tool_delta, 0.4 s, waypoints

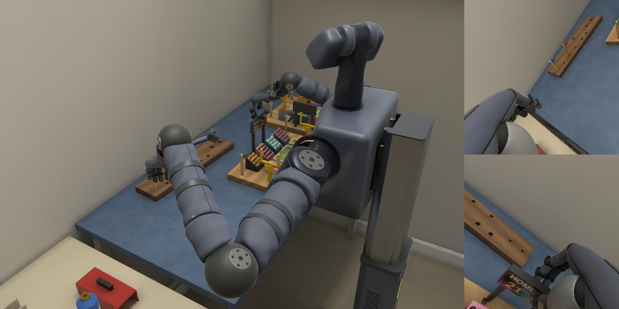R 81 797 1562, -10 99 6, -83 -11 54, 7, tips 15 35 124, 24 58 125, 6 57 125, -10 42 56, -22 42 51. L -175 653 906, 0 100 0, 48 0 -88, 96, tips 15 9 124, 21 -103 125, 4 -103 125, -12 -104 122, -27 -99 105. Base. Camera 976, -2 53 85, 100 3 0

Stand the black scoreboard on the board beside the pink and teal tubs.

R499499504501501499493t501515495i499493498m500492496r500500500l500500500 L500500500t500500500i500500500m500500500r500500500l500497498 B500500500
